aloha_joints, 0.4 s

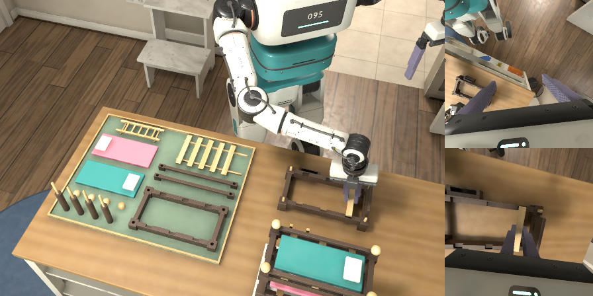R joints 74 8 -80 58 77 -78 83, 576 -11 56, 6 17 -98, 56 81 17, 17. L joints -21 132 38 111 129 -85 41, 380 280 333, 0 0 -100, 0 100 0, 128. Torso joints 366. Base. Camera 1118 -606 1235, -57 19 -80, 31 95 0
[-0.373, 2.300, 0.667, 1.937, 2.256, -1.483, 0.714, 1.00, 1.295, 0.145, -1.404, 1.009, 1.344, -1.364, 1.442, 0.13, 0.366, 0.000, 0.000, 0.000]

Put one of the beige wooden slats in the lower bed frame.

[-0.373, 2.300, 0.667, 1.937, 2.256, -1.483, 0.714, 1.00, 1.289, 0.143, -1.411, 1.003, 1.331, -1.354, 1.431, 0.06, 0.366, 0.000, 0.000, 0.000]
